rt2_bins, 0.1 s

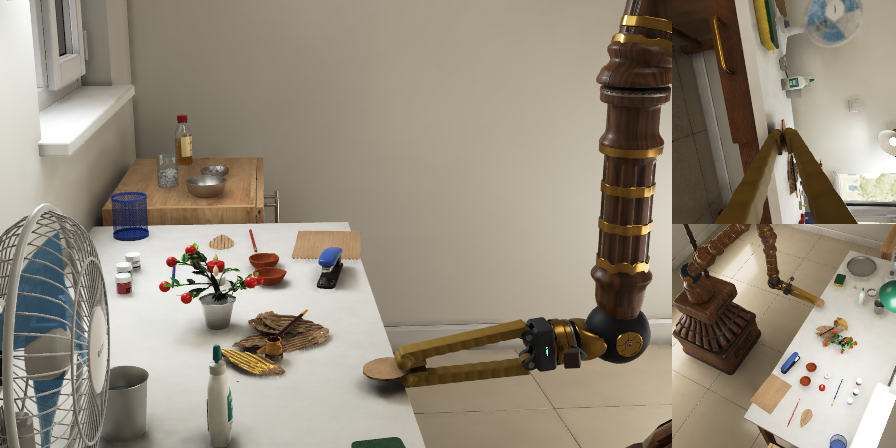R 853 249 31, 99 0 -14, 14 0 99, 2. Camera 1063 1438 598, -8 -96 -28, -100 8 0

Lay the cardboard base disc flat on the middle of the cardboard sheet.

0 130 128 130 128 128 128 255
